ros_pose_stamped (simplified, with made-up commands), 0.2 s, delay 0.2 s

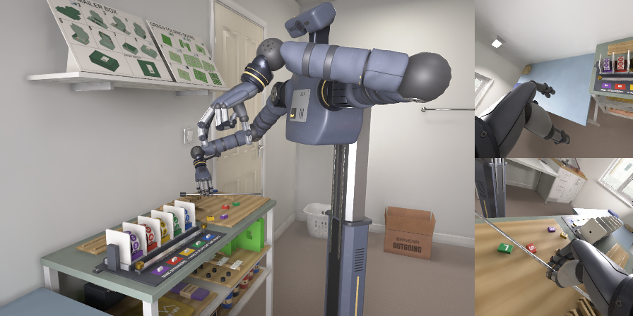R 359 -442 74, -17 4 -98, 11 99 2, 3, tips 16 37 125, 22 57 126, 4 54 126, -13 52 122, -28 53 109. L 481 328 415, 0 0 -100, -100 0 0, 90, tips 15 6 124, 24 -99 125, 7 -99 125, -10 -40 66, -21 -39 60. Base. Camera 678 1040 492, -29 -94 -16, -95 30 0
right_pose: {position: {x: 0.3592, y: -0.4424, z: 0.0740}, orientation: {x: -0.053, y: -0.995, z: -0.016, w: 0.086}}
right_gripper: {position: 0.0029}
right_thumb: {thumb_x: 0.0157, thumb_y: 0.0371, thumb_z: 0.1246}
right_index: {index_x: 0.0216, index_y: 0.0566, index_z: 0.1264}
right_middle: {middle_x: 0.0037, middle_y: 0.0536, middle_z: 0.1264}
right_ring: {ring_x: -0.0126, ring_y: 0.0515, ring_z: 0.1219}
right_little: {little_x: -0.0278, little_y: 0.0529, little_z: 0.1092}
left_pose: {position: {x: 0.4811, y: 0.3277, z: 0.4154}, orientation: {x: 0.706, y: -0.709, z: -0.001, w: 0.001}}
left_gripper: {position: 0.0901}
left_thumb: {thumb_x: 0.0150, thumb_y: 0.0060, thumb_z: 0.1244}
left_index: {index_x: 0.0239, index_y: -0.0993, index_z: 0.1253}
left_middle: {middle_x: 0.0066, middle_y: -0.0989, middle_z: 0.1250}
left_ring: {ring_x: -0.0101, ring_y: -0.0402, ring_z: 0.0658}
left_little: {little_x: -0.0210, little_y: -0.0388, little_z: 0.0596}
base: {forward: 0.0000, left: 0.0000, turn_left: 0.000}

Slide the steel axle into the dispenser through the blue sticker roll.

right_pose: {position: {x: 0.3452, y: -0.4415, z: 0.0736}, orientation: {x: -0.242, y: -0.967, z: -0.033, w: 0.078}}
right_gripper: {position: 0.0000}
right_thumb: {thumb_x: 0.0165, thumb_y: 0.0477, thumb_z: 0.1210}
right_index: {index_x: 0.0212, index_y: 0.0510, index_z: 0.1246}
right_middle: {middle_x: 0.0040, middle_y: 0.0507, middle_z: 0.1252}
right_ring: {ring_x: -0.0123, ring_y: 0.0506, ring_z: 0.1216}
right_little: {little_x: -0.0277, little_y: 0.0536, little_z: 0.1092}
left_pose: {position: {x: 0.4811, y: 0.3280, z: 0.4154}, orientation: {x: 0.706, y: -0.709, z: 0.000, w: 0.000}}
left_gripper: {position: 0.0900}
left_thumb: {thumb_x: 0.0151, thumb_y: 0.0059, thumb_z: 0.1244}
left_index: {index_x: 0.0238, index_y: -0.0991, index_z: 0.1253}
left_middle: {middle_x: 0.0066, middle_y: -0.0991, middle_z: 0.1250}
left_ring: {ring_x: -0.0101, ring_y: -0.0406, ring_z: 0.0653}
left_little: {little_x: -0.0214, little_y: -0.0390, little_z: 0.0594}
